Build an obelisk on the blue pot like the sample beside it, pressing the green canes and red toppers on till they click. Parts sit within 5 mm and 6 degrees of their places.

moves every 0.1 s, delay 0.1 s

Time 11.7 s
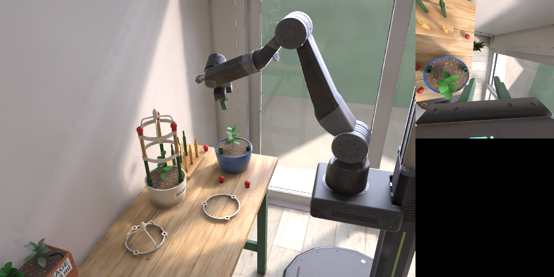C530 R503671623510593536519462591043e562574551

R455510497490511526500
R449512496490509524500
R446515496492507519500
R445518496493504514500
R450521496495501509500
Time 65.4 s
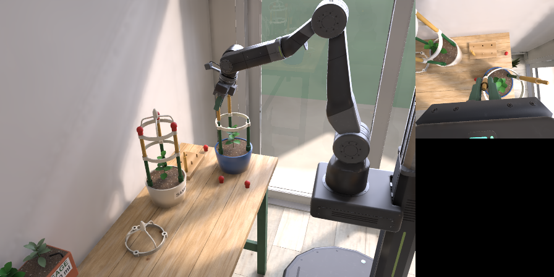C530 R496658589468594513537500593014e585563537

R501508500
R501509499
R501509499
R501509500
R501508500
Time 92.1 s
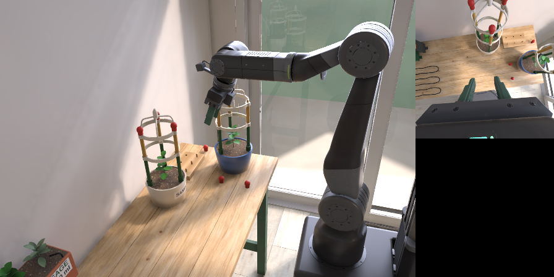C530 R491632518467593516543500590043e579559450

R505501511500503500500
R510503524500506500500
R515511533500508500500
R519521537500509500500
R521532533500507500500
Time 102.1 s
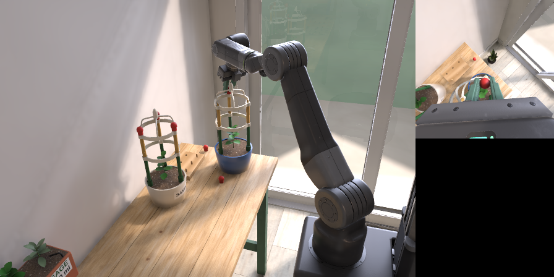C530 R510652617483593531588500547023e547584511

hold
hold
hold
hold
R500486498
R499474497
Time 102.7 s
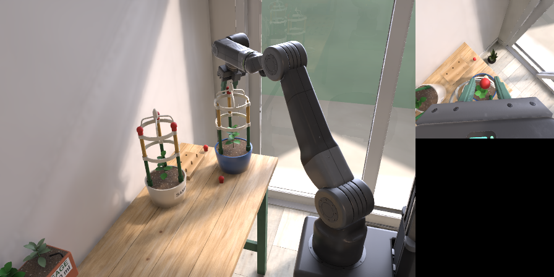C530 R509652617483593531588500547043e547584511

R494467492
R487468487
R479477481500499500500
R473490475500497500500
R468504469500497500500
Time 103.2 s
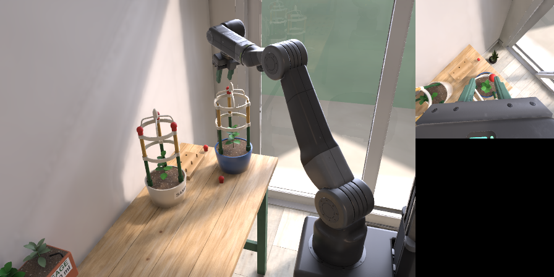C530 R504637612483593531588500547043e546582507

R465516465500497500500
R467524464
R471529465500499500500
R477534466
R482538467
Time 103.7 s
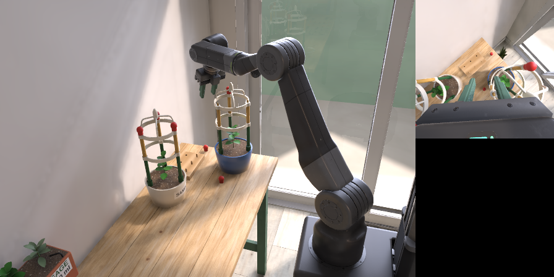C530 R486647594482593531586500551043e541577496

R490541469500502500500
R497544472500503500500
R505547476499504500500
R510549480499506500500
R513549484500507500500
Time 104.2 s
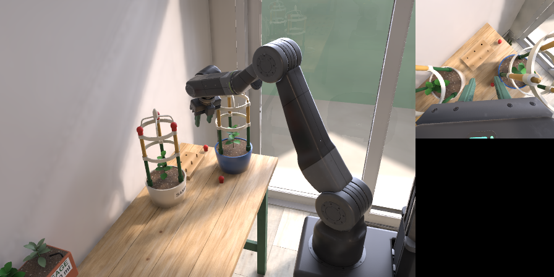C530 R482671578484594531588500548043e538576491

R514550487500507500500
R515551490500506500500
R515551493500506500500
R516550495500506500500
R515548496500506500500
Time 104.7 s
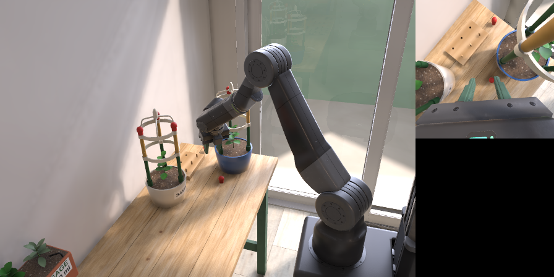C530 R489700572488594532593500536043e532582496

R512543496500505501500
R510536497500503501500
R507526498500502500500
R504517499
R502508499
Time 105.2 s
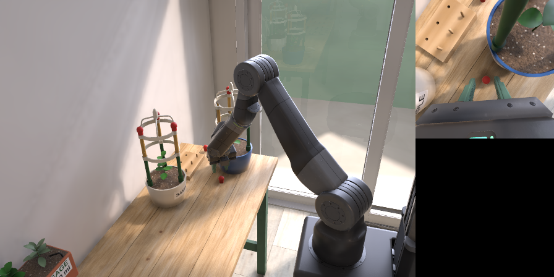C530 R495722571490594533596500528043e526592505

hold
hold
R501510498
R501522498
R500522499501500500500
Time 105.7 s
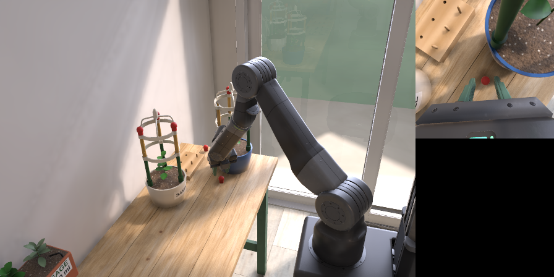C530 R496727571490594533596500528043e524595507

R500515500
R501508499
hold
hold
hold
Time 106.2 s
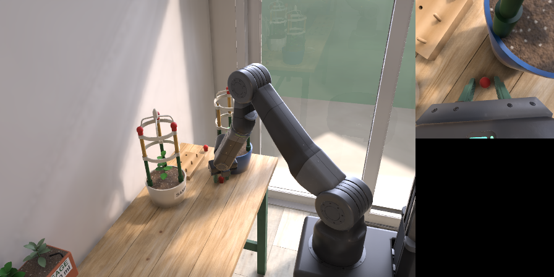C530 R496734571490594534596500528043e522600511

R501499499500500500460
R501499499500500500460
R500499499500501500460
R500499499500501500461
hold
hold
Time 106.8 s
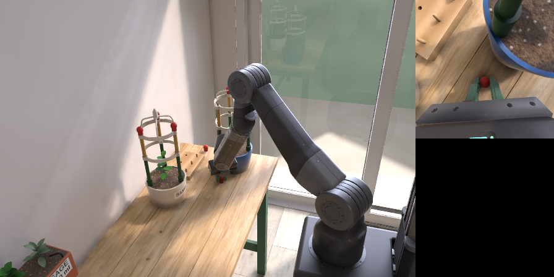C530 R496734571491594534596500527023e522600511

R500494499500499500500
R500484499
R500472498500498500500
R499460497500497500500
R498452496500496500500
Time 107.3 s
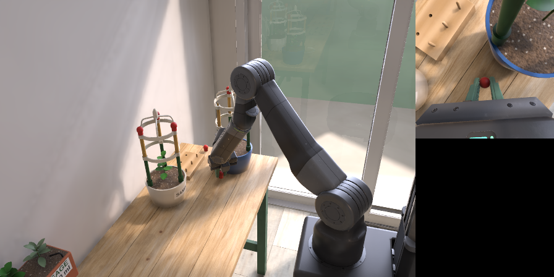C530 R496726571490594533595500530023e524595508

R497448495500494500500
R497446495500493500500
R497446496500492500500
R497446496500492499500
R497446497500492499500
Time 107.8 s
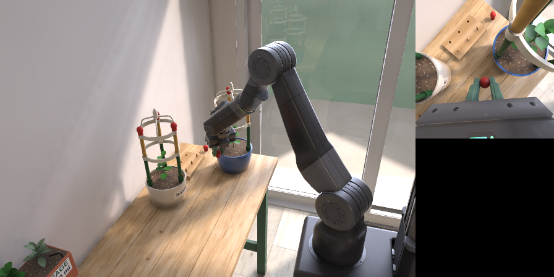C530 R494697569485594532591500542023e536579494

R498446498500491500500
R499446499500491500500
R501446501500492500500
R502447504500493500500
R504448509500495500500
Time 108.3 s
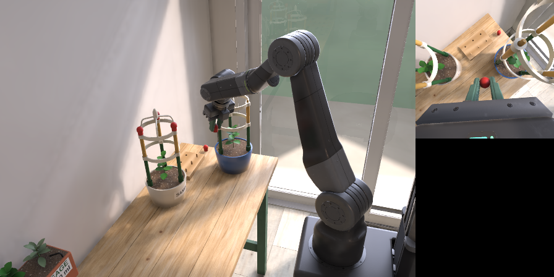C530 R493667569481594529583500556023e547570483

R506449515500496500500
R508455522
R508465529
R507480531
R506494529501501500500
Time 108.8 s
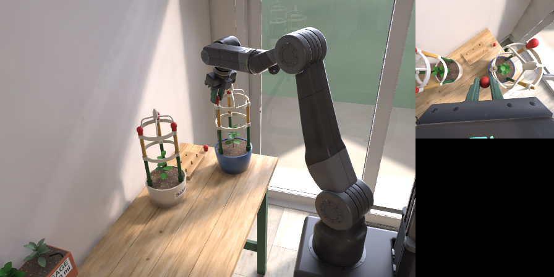C530 R496643581479594528580500560023e552568484

R503505521
R502511511
R501510503
R501505499
hold
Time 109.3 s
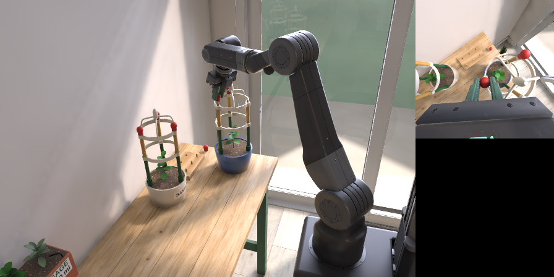C530 R497647589479594529580499559023e549572491

hold
R500502499
R500504498
R500506498
R501507498
R501509498
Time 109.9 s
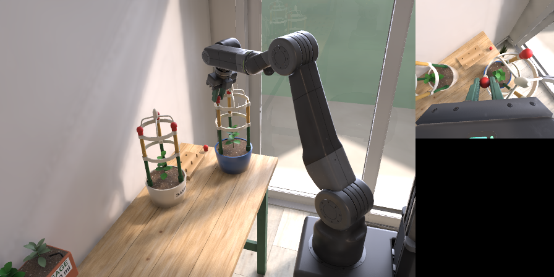C530 R497649589479594529580499559023e549572491

R501510499
R500511499
R500514498499500500500
R500514498
R500513499
